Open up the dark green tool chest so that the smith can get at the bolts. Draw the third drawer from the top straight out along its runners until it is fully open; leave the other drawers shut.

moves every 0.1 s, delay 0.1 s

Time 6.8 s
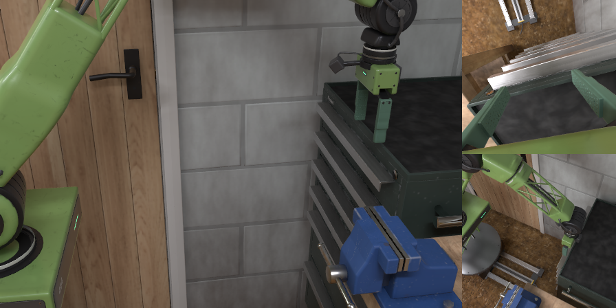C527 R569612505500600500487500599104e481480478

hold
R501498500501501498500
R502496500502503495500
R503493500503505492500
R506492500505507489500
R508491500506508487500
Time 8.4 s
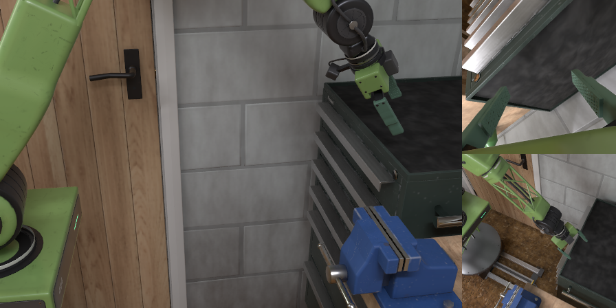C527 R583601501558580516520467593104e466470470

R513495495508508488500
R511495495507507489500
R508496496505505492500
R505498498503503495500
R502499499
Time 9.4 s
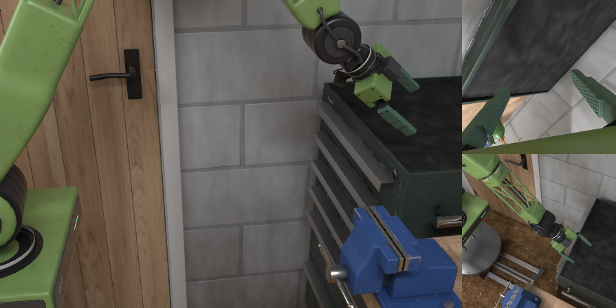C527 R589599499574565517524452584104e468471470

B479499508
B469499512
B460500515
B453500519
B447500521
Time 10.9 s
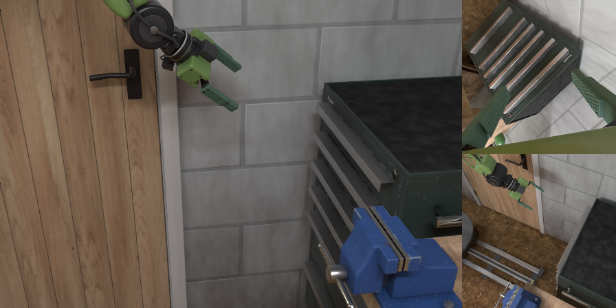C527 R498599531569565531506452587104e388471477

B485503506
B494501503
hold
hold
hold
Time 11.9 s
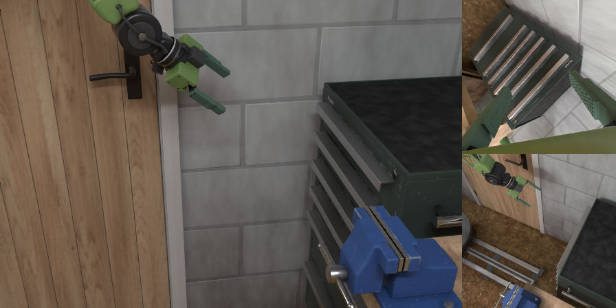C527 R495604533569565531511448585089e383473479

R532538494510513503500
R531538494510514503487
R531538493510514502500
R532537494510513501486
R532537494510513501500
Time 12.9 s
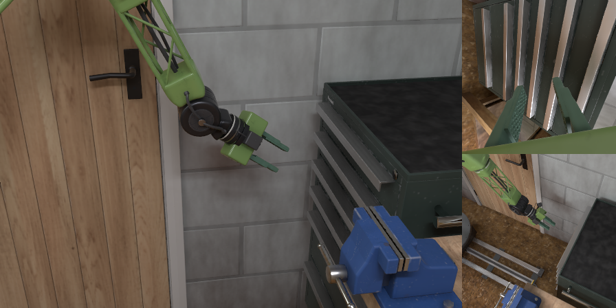C527 R530645527578560520548423543043e424506490

R535534496511512498500
R535532497511512497500
R532527498510511497500
R527521500509508497500
R521515501507506497500
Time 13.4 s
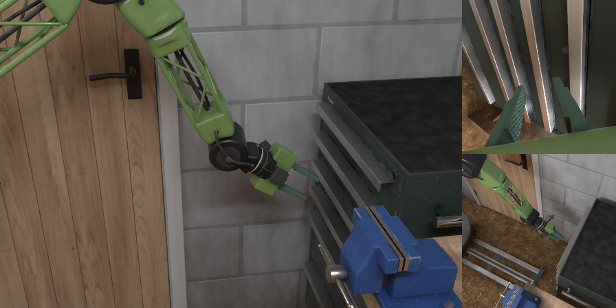C527 R549662525583553514551416516043e440528494

R515510501505504497500
R508504501
hold
hold
hold
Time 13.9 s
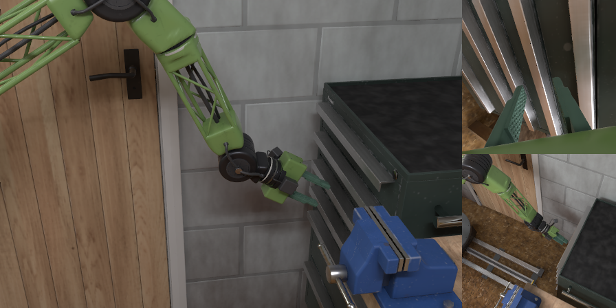C527 R555666525586550513549413508043e445535495

R507505502
R515510504
R520514504
R520513504
R518511503
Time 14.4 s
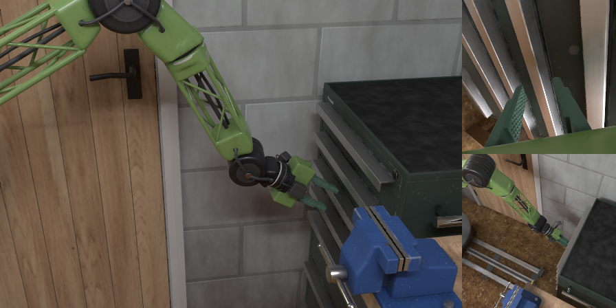C527 R561670527586550513549413508043e448541495

R515509502
R511505501
R506504501
R502502500
hold
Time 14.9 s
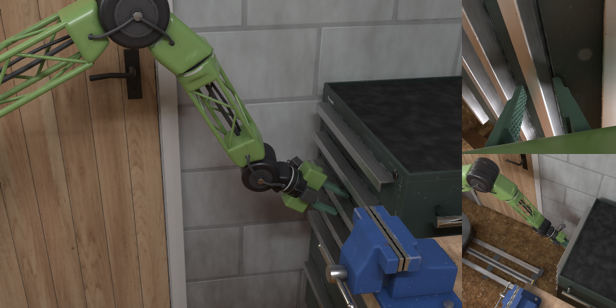C527 R568674528586550513549413508043e451548496

R500499500500500500460
R500500500500500500460
R500500500500500500460
R500500500500500500467
hold
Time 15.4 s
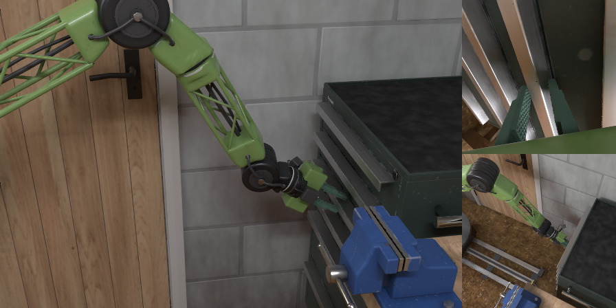C527 R568674528586550513549413508029e451548496

hold
hold
hold
R498501499
R495501499
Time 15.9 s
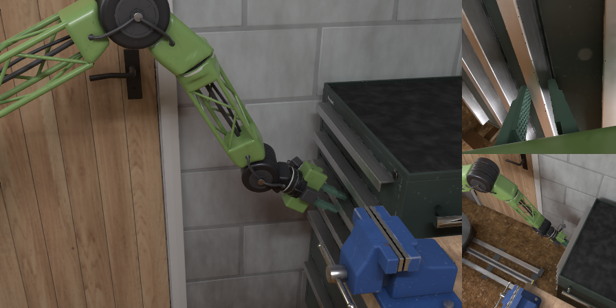C527 R568674528586550513549413508028e451548496

R489501498
R482501497500500501500
R476501496
R472501495
R467501495
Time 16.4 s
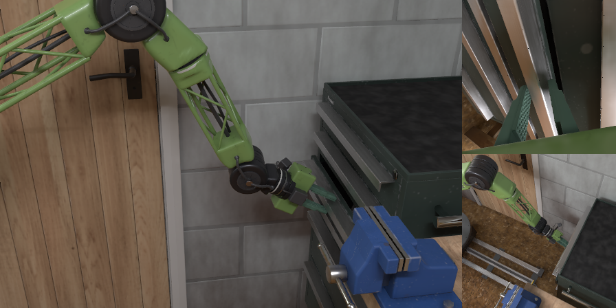C527 R560674527586549514548413507028e450545496

R463501494
R458501493
R454501492
R452501492
R452501492
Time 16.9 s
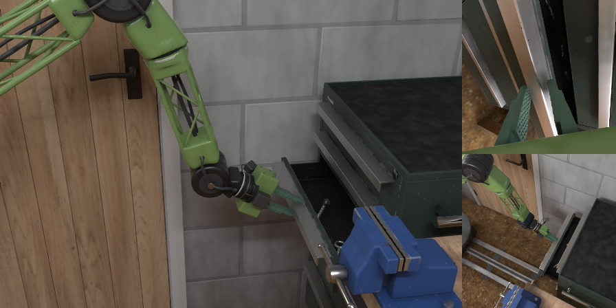C527 R537674523587548514547412507028e444536498

R452501492
R452501492
R452501492
R453501492
R455501492
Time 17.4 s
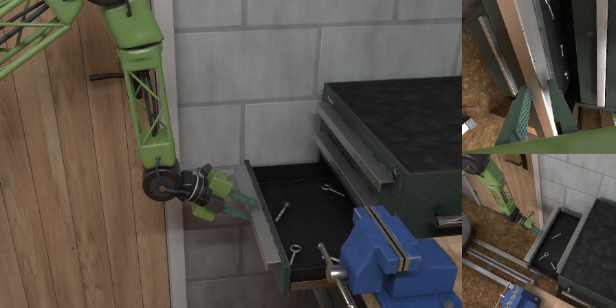C527 R511674519587548514547412507028e438530501

R457501492
R462501493
R467501494
R473501495
R477501495
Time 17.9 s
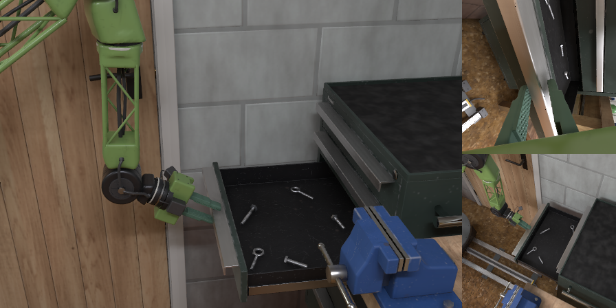C527 R490674516587548514547412507028e434528506

R483501496
R488501497
R491501497
R492501497
R493501498
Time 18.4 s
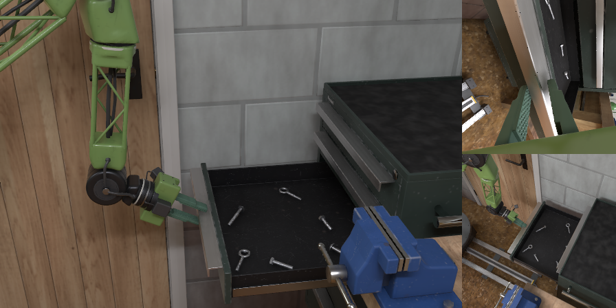C527 R483674515587548514547412507028e433528509

R494501498
hold
hold
R494501498500500503518
R493500498
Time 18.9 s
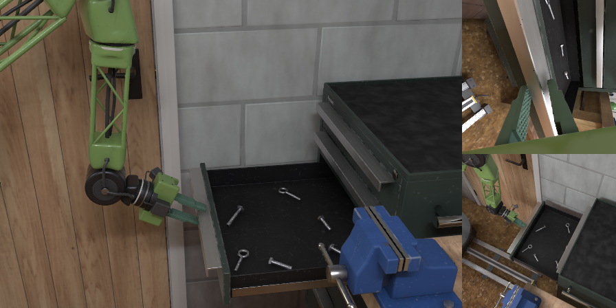C527 R483674515587548514547412507028e433528509

R491499497
R493497499
R489495499
R484491498
R480488497
